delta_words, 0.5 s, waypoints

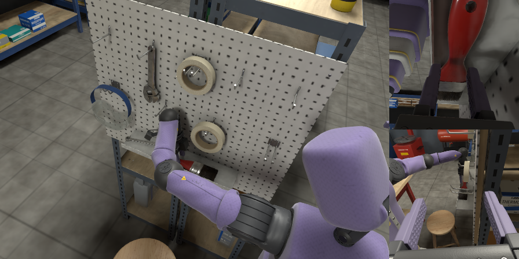R 541 443 477, -97 7 24, 24 -4 97, 68. L 33 786 646, 26 96 -8, 38 -2 92, 30. Camera 824, 8 70 71, 99 -11 0

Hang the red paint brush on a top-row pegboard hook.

R right 0 tipaway 0 L left 1 down 23 away 5 tipnear 1 tipleft 2
